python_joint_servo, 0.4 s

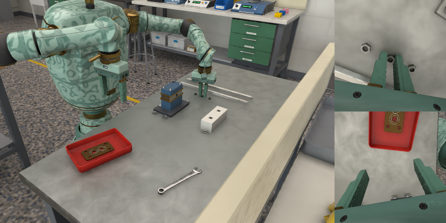R joints 121 53 -99 112 -112 115 -72, 450 -244 211, 0 0 -100, -100 -4 0, 74. L joints 86 51 -90 96 110 -97 0, 510 278 12, 0 0 -100, -97 -25 0, 12. Torso joints 290. Base. Camera 1073 -790 629, -51 69 -51, 81 59 0
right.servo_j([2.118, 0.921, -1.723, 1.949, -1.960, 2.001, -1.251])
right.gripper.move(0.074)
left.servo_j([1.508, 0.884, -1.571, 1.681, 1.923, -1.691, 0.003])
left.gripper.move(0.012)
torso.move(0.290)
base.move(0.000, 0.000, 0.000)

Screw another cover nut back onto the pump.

right.servo_j([2.119, 0.922, -1.723, 1.950, -1.960, 2.002, -1.251])
left.servo_j([1.553, 0.894, -1.577, 1.702, 1.969, -1.727, 0.105])
left.gripper.move(0.000)
